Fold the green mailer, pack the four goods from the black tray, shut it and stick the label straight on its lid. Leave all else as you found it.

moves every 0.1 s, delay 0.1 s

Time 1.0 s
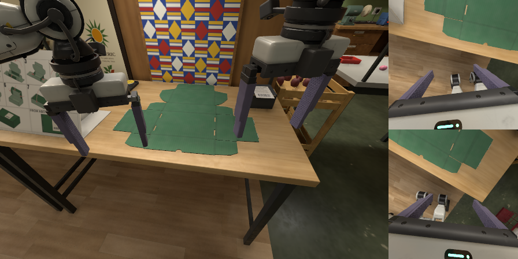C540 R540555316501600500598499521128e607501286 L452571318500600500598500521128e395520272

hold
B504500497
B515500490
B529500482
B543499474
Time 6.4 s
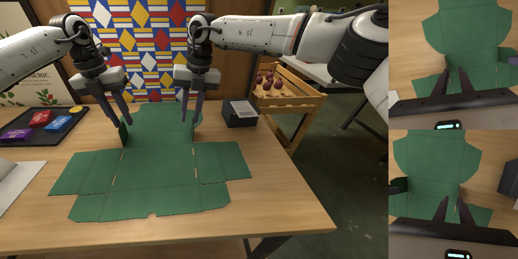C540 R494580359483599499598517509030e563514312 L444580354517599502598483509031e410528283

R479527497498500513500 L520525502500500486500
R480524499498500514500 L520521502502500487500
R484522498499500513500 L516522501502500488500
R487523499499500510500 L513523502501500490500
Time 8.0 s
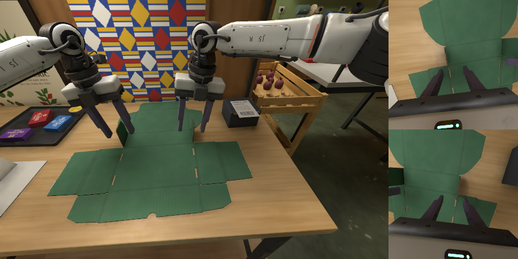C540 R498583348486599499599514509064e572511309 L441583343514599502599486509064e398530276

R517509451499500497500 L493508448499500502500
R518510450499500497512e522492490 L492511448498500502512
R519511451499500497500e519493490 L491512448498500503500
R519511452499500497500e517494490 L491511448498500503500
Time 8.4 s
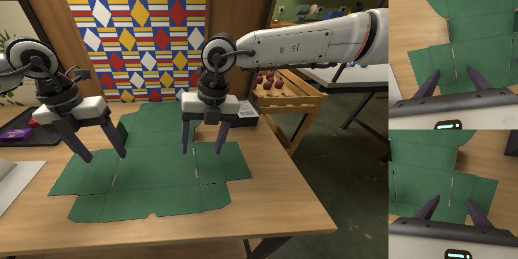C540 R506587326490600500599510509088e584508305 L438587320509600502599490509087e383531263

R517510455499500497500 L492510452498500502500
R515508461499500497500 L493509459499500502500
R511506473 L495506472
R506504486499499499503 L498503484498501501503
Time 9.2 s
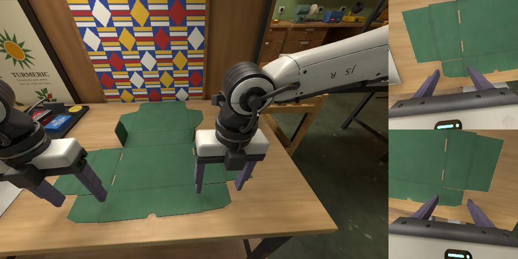C540 R515592303495600500599505510091e591505301 L433592296504600500599496510087e373534248

L500500500
hold
hold
R498508500 L500508499
R497516500 L499515499
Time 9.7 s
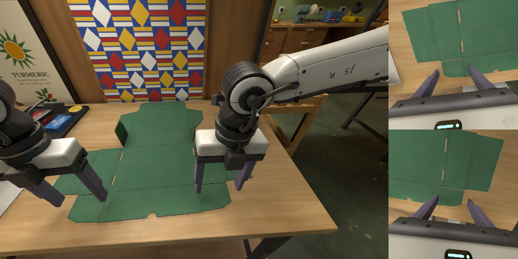C540 R515592303495600499599505510091e591505301 L433592296504600500599496510090e373534248

R497519500 L500519500
R497517500e492503505 L501518500
R496511500 L504511500
R494504500 L506503501
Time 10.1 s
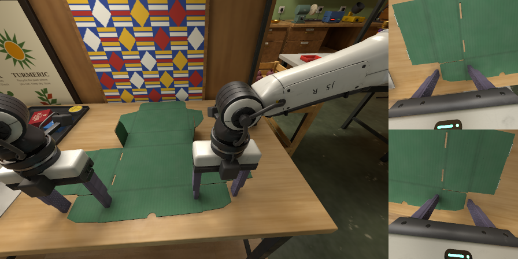C540 R514599303496600499599504510091e588508303 L433599296504600500599496510091e373537248

R492503500500500501500 L508503501
R489500499500500502486 L509500501500500498487
R491490499 L508490500
R491478499499500503473 L508478501500500498473
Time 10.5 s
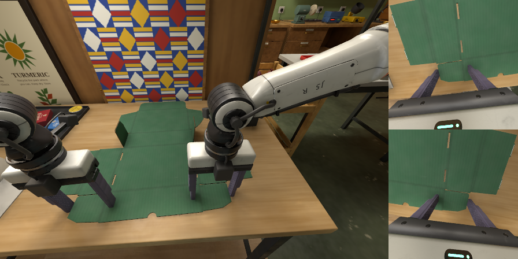C540 R512599303498600500600502509092e584507304 L435599296503600500599497510092e374537250

R488471499500500504500 L513471501501501497500
R481471499500499506460 L520472502501501494471e504487505
R469476498499499511476 L528479503501501491500
R464486498498499514480e500499499 L533489503501501488486
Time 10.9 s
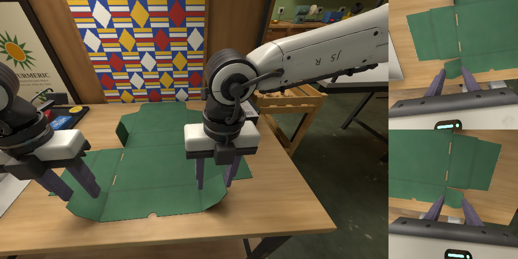C540 R510585303499600500600501509052e584502303 L437585297502600501599498510050e375531252

R465497498498500515500 L532497503501501486500
R468506498498500515494 L532505503500501485493
R472513498498499515500 L530512503500500484500
R476518499498499515500 L526519503501500484500
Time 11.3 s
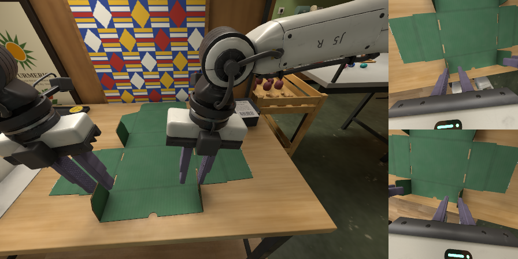C540 R496580302481598498598519509030e583501302 L450580298519598502598481509030e377529255

R480525500498500514500 L520526502501500486500
R480521499499501514500 L519523502502500486500
R484522497499500512500 L517522501502500488500
R487523498499500510500 L513523502501500490500
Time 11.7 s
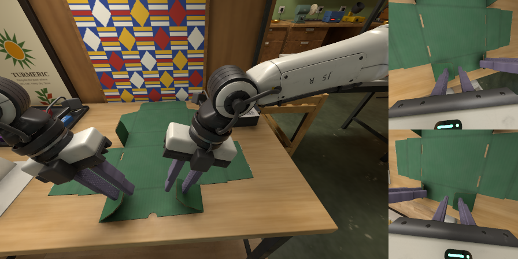C540 R488590301462592496592538509031e587510305 L459589298538592503592462509031e375538251

R493514500500500506500e503509502 L507515502501500494500
R499502500500500502503e501499499 L501503500501500498504
R505491501500500496500 L494490499500500504500
R511481502501500492510 L487478499499500509513
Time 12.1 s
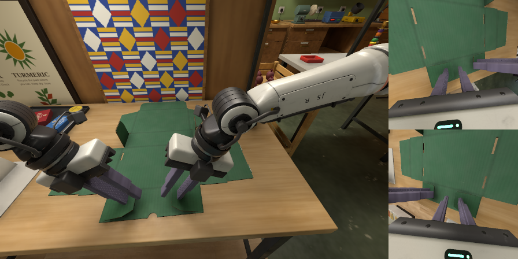C540 R486594300456590496589544508032e588514306 L461594298544590504589456508031e373543248

R516477501501500489500 L481475498499500512500
R519481501501500488500 L478480498499500514500e505478508
R522486502502500487500 L475488500500500516500e506478508
R523492503503500487486 L474495502502499517500e507483508
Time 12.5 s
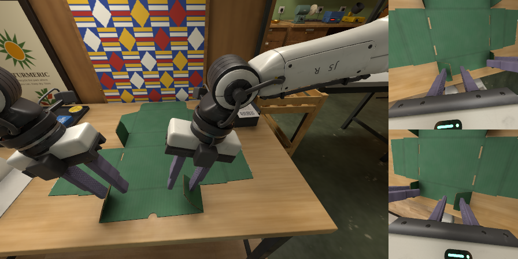C540 R493585301471596498595529509041e587507304 L453585298526596503596474509044e375535251

R521499503507500487500 L475504507506499519500
R518506504512501487485 L479509510509499519500
R514512504517502488500 L488506507507499512500
R510513504518502491500e470476494 L496502503
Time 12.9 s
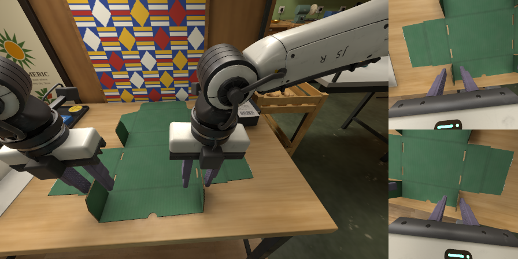C540 R502585303491599511599508510033e582499301 L443586300500599513600499509044e378529255

R505508503512501495474
hold
hold
hold
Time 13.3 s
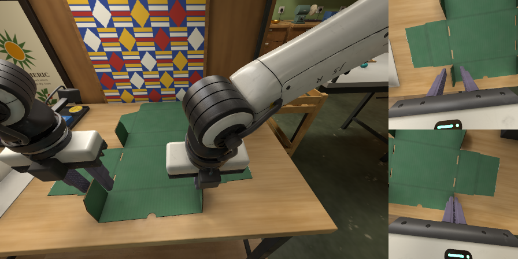C540 R504588304497597526600500509002e573493300 L443586301498599514600500510044e378529256

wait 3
R500501499
hold
hold
R500500504489500498500 L500500504504500500494
R499498509477500497500 L499499508508500501490
R499499513473500498500 L499499510510500501500
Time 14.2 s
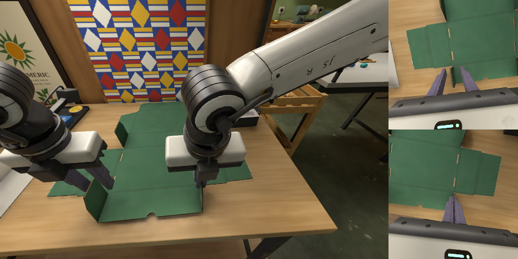C540 R504588305499599514600499509002e574495301 L442586302498598518600500510044e378529255

R499500513473500498500 L500500510510500501487
R499501513473500498500 L499500509510500501500
R498503513473500498500 L499500510510501501496
R499504512473500498500 L499499510510500501500
